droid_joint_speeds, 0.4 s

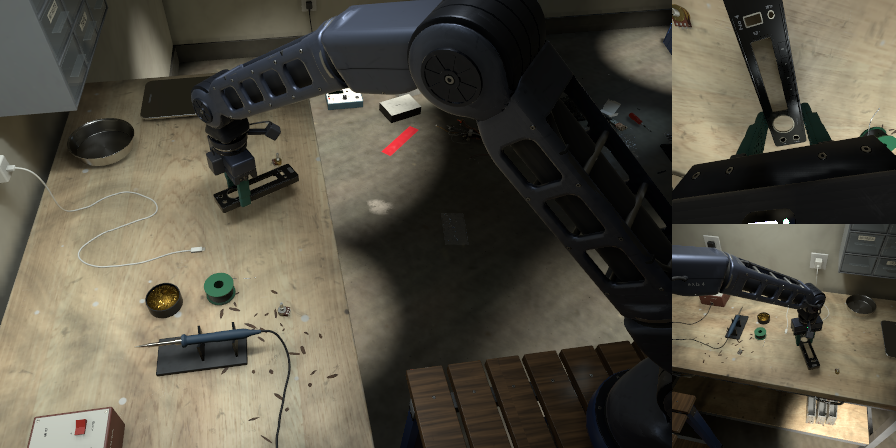R joints -55 43 -10 82 8 55 108, 691 549 63, 0 0 -100, -91 -42 0, 46. Camera -109 461 823, 67 -9 -74, -14 -99 0

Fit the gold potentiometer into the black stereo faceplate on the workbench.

[0.20, 0.07, 0.17, -0.14, -0.14, 0.06, -0.71, 0.68]
